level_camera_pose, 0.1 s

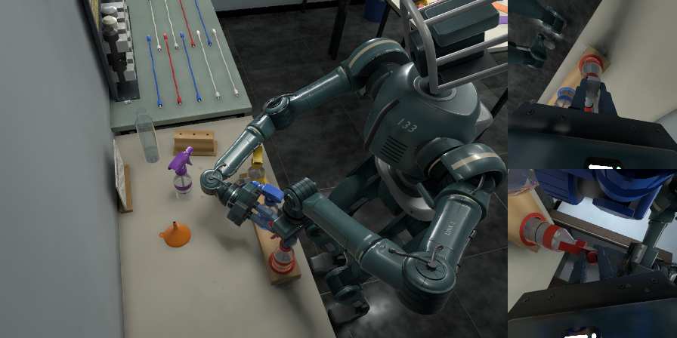R 93 905 544, 84 18 -52, 40 -84 36, 19. L 135 901 494, 0 100 0, -76 0 -65, 20. Base. Camera 1087, 3 78 63, 100 -4 0
R523726386584518448540416536019 L534725373500600500424500435020 B500500500

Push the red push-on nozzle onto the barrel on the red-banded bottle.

R523726386584518448541416535000 L534725373500600500424500435001
